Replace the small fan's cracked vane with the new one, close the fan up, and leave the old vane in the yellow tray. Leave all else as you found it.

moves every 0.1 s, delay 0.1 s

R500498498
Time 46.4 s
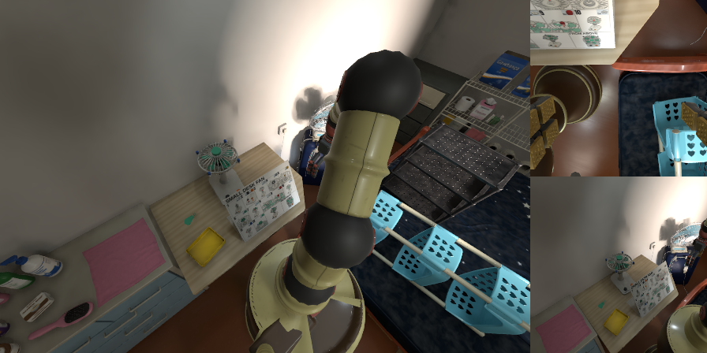C555 R566685393500600500577500564132e543545319

B503499500
B511496500
B521493500
B529491500
B532490500
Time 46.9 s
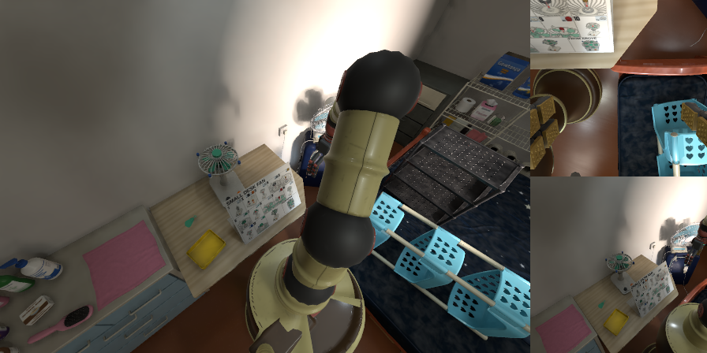C554 R565685395500600500577500564132e542545320

B530491500
B524493500
B514496500
hold
hold
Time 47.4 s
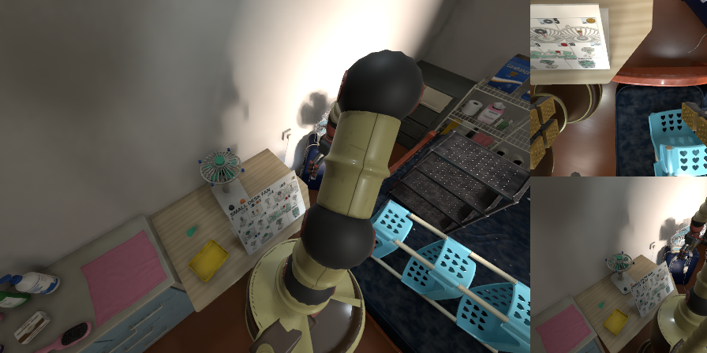C555 R567685392500600499577500564132e544544316

hold
hold
hold
hold
hold
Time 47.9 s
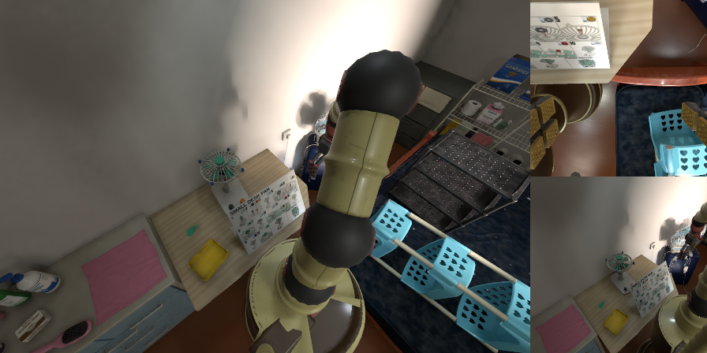C555 R566685394500600500577500564132e543545319

hold
hold
hold
R491498500500500500460
R479497502500500500460
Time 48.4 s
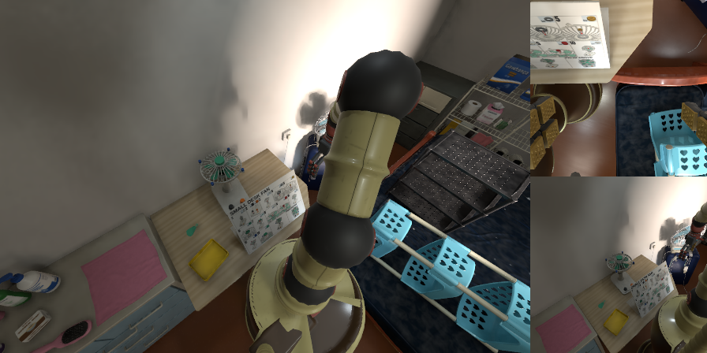C555 R566685393500600500577500564132e543545319

R463496505500500500460
R451496506
R440495508500500500460
R433494509500500501460
R430494510501500501460
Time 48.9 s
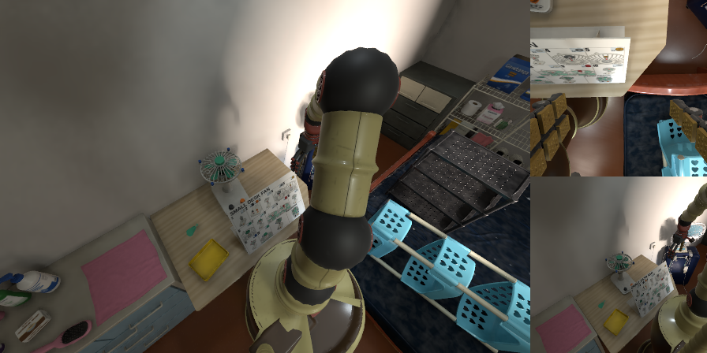C555 R543684397501600499577500564108e535544319

R430494509501500501466
R431494509
R430493510
R430494511
R430494510
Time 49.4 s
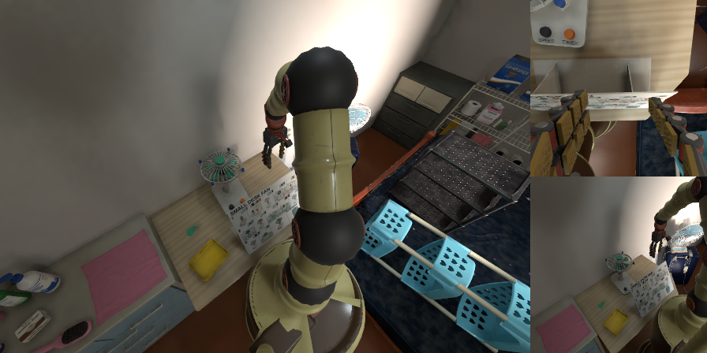C555 R508682403501600500577499563070e522545321

R430494510
R430494510
R430494510
R431494510
R437494509
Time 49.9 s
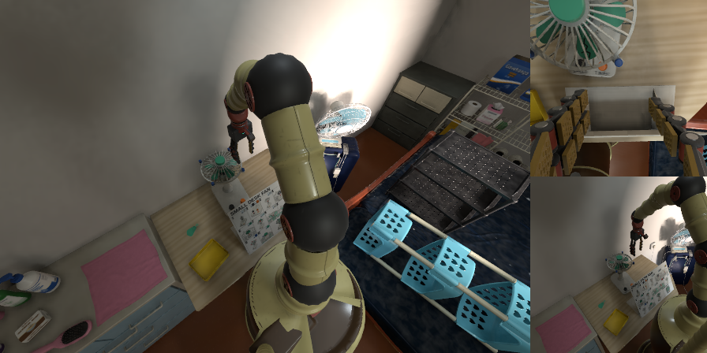C555 R473679408501600500577499563070e508549327

R446495508
R461496505
R475496503
R490496501
R498498500
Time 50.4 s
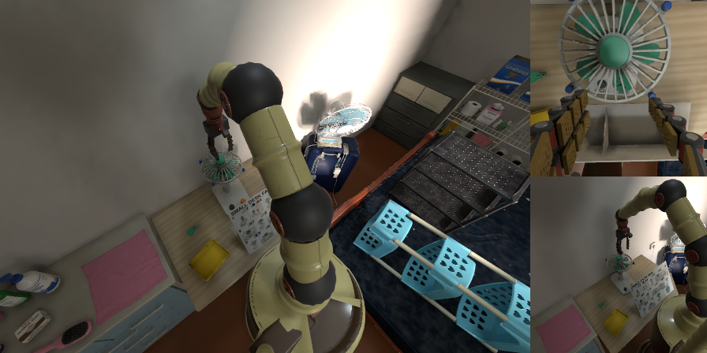C555 R452678411501600500577499564070e497555331

hold
hold
hold
hold
R501497499
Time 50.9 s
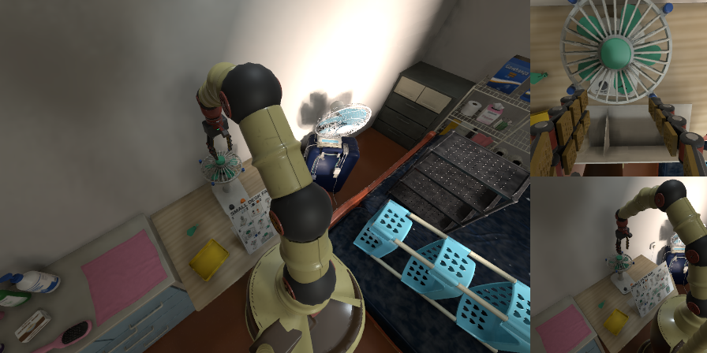C555 R451678411500600500577500563070e496555331

hold
hold
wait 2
R501498499
hold
Re498506503
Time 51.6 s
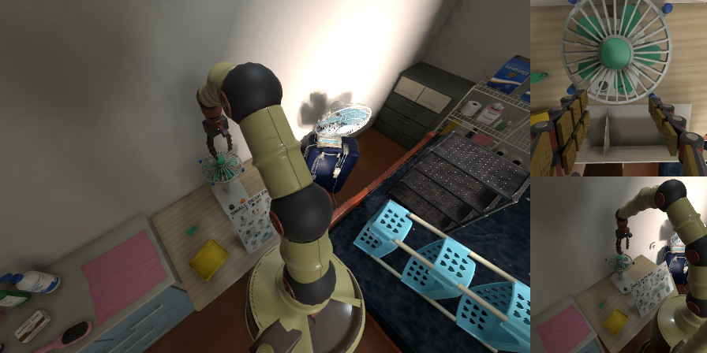C555 R451678411500600500577500564070e496555331

Re498508502
Re499510502
R501497499e499511501
Re500513500
Re500515500
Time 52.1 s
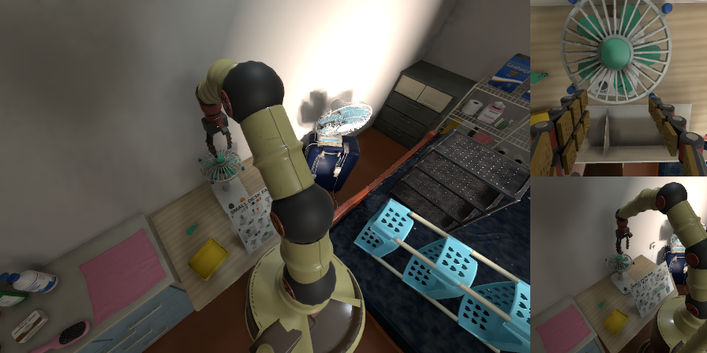C555 R451674411500600500577500564070e497553330

Re500516499
Re500517499
Re500517499
Re500517500
Re500517500
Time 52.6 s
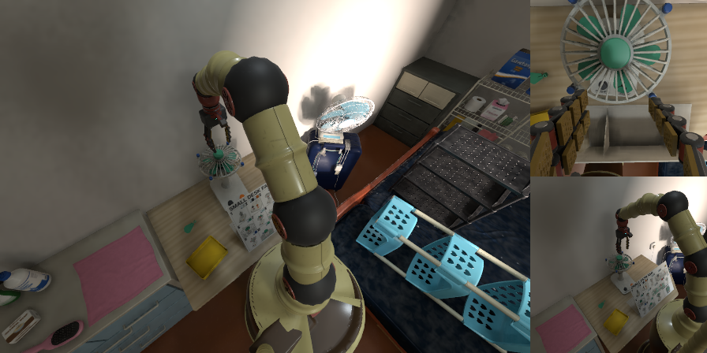C555 R451664412500600500577500564070e499550327

Re500517500
Re499517500
Re499516500
Re499516501
Re499516501
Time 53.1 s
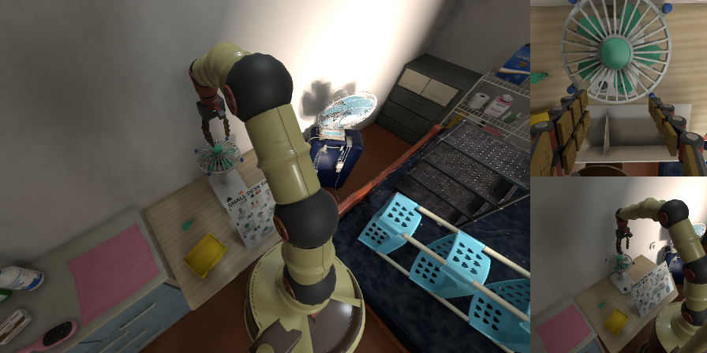C555 R451656412500600500577500564070e500548325

Re499516501
Re499516501
Re499516501
R501499498e499516501
Re499516502
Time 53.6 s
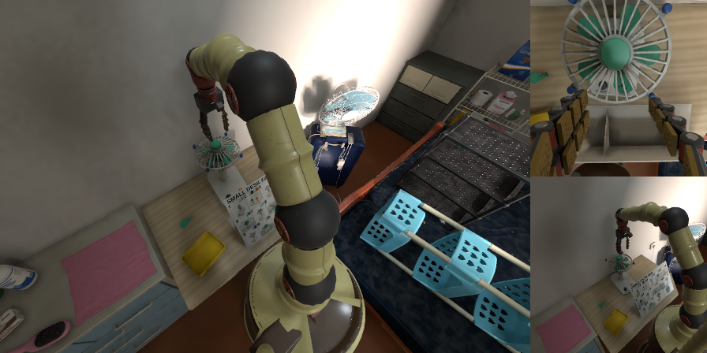C555 R451647412500600500577500564070e501546323

Re499516502
Re499516502
Re498516502
Re498516503
R501499499e499515503
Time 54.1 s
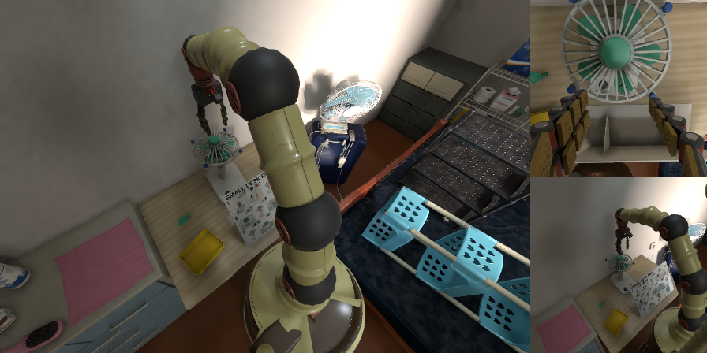C555 R451640412500600500577500563070e502544322

Re498511504
hold
hold
hold
hold
R508496500500493500460
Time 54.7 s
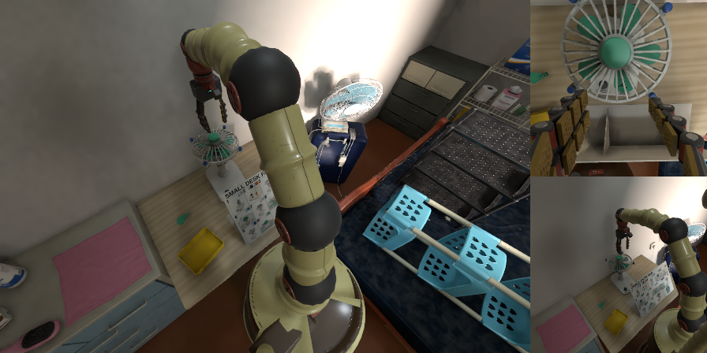C555 R451637412500600500577500563070e502545321

R516493501500485500460
R529496503500475501460
R538506505500467500500
R539521506500462500460
R532534505500460500467
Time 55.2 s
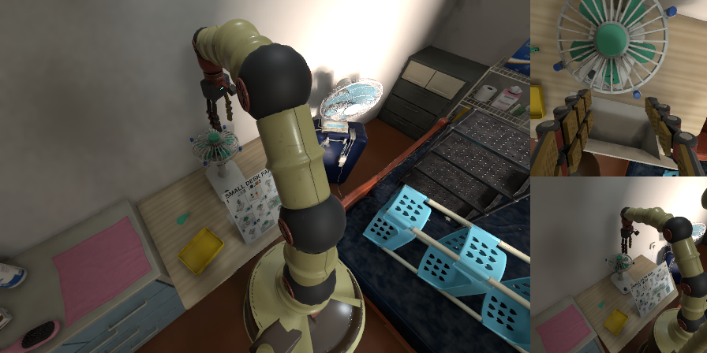C555 R461637413500600500553500585058e507543320

R521543503500459500500
R513546501500458499500
R508545500501460499500
R505543499501465500500
R502532498501476500500
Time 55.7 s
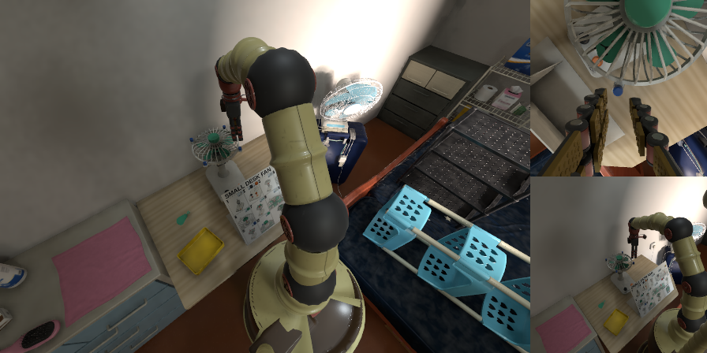C555 R471658415500600499484501599025e508547325

R500520498501487500500
R500508498501495500500
R500502498
R500498499500500500500
hold
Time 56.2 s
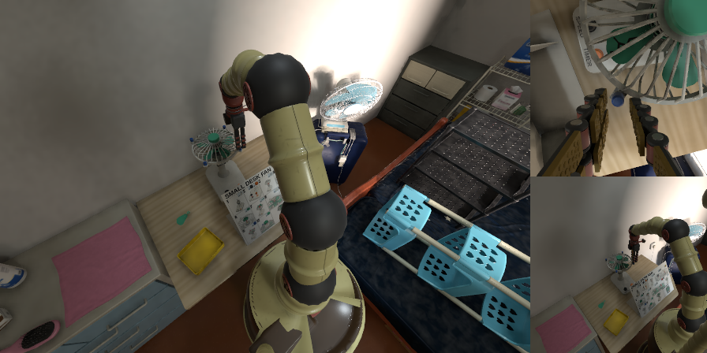C555 R472668415500600500461500592025e507550328

hold
R500504499
R500508498
R500511498
R500510499500500500475
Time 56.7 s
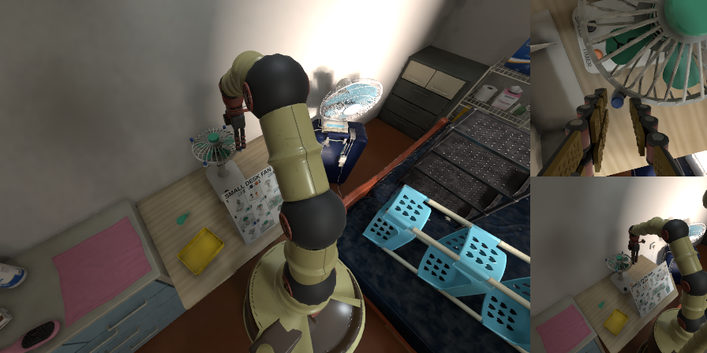C555 R472670415500600500461500592025e507550329

R500508499
R500504499
hold
hold
hold
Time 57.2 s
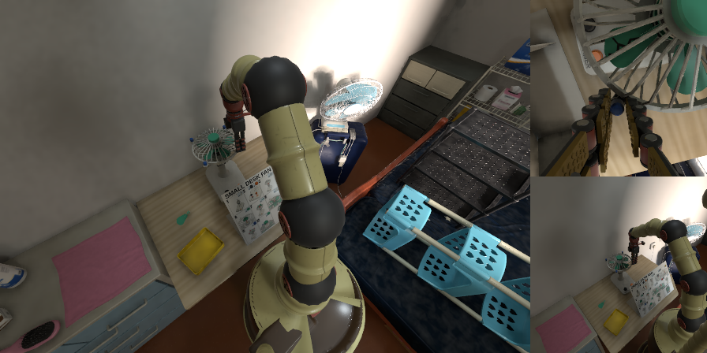C555 R472674415500600499461501592014e506552330

hold
R500497499
R500496499
R500493499
R500490499
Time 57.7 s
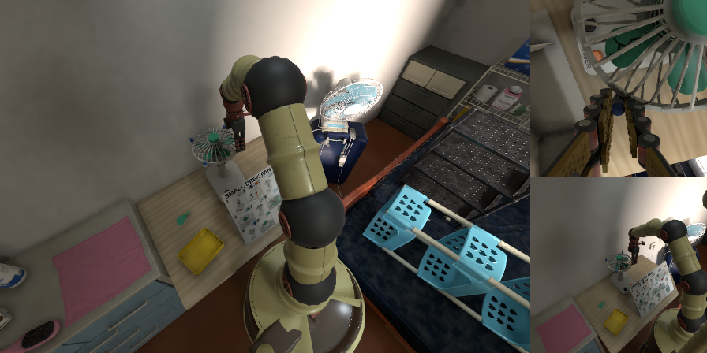C555 R472674415500600499461501592013e506552330

R500487499
R500488499
hold
R501496499
hold
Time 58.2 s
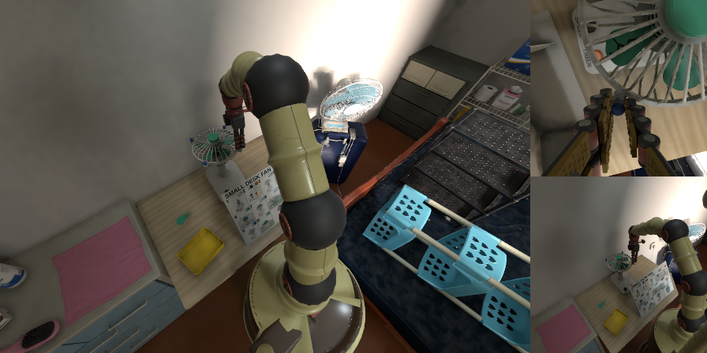C555 R471670415500600500461500592013e507550329

hold
hold
hold
R500498498
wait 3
R500489498
R497480496501501500500
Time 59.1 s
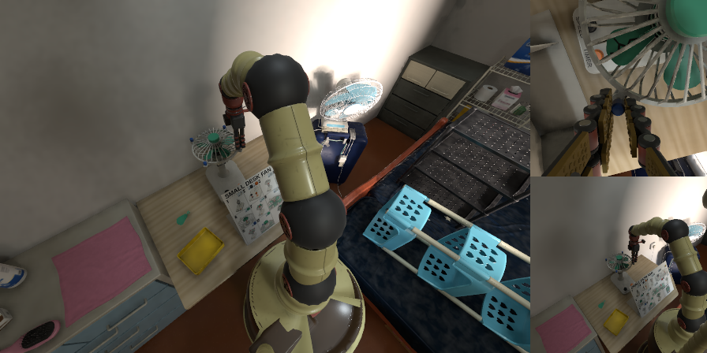C555 R472670415500600499461501592013e507550328

R487474488501503500500
R475478478500504500500
R460485468500504500500
R449493461499505500500
R445499457499505500500
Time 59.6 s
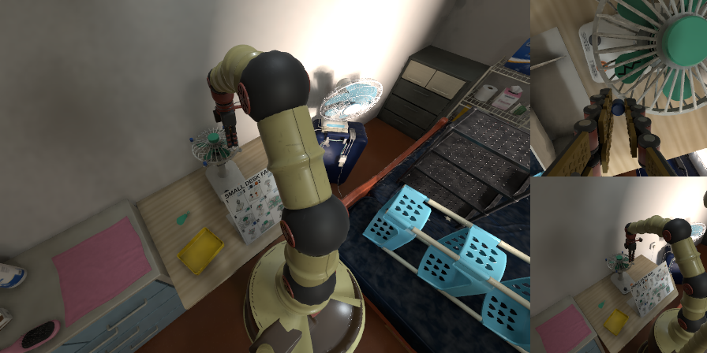C555 R462661408500600501466499594013e505546321

R445502456499505501500
R446506457500505501500
R447512458500505501500
R450524461499505501500
R454534464499505501500
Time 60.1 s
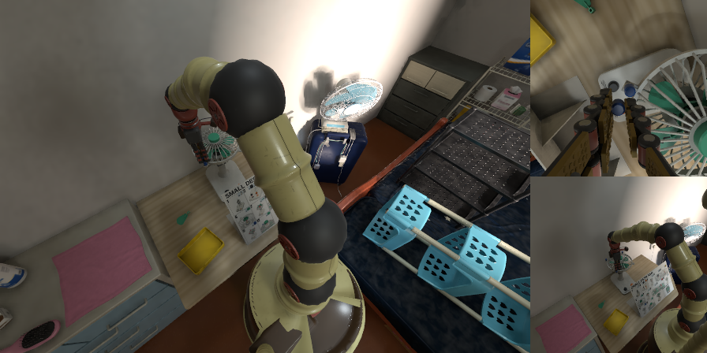C555 R434663386501600501475499597013e495546314

R462546470499506501500
R470555477500506501500
R481563485500505502500
R490566492500505502500
R497568497500505502500
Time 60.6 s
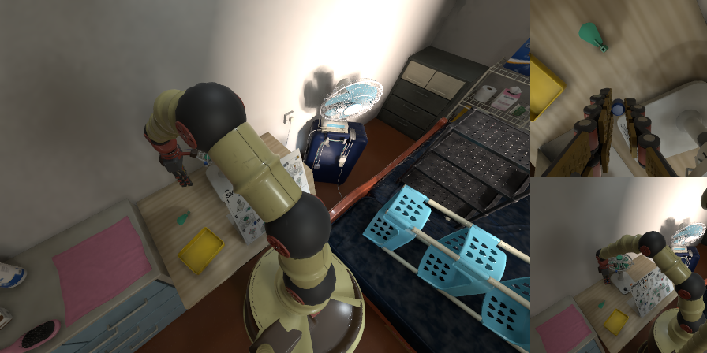C555 R416687372501600500484500599013e480555316

R500569499500506501500
R501569500501506501500
R502567501501505501500
R503557501501504501500
R503545501
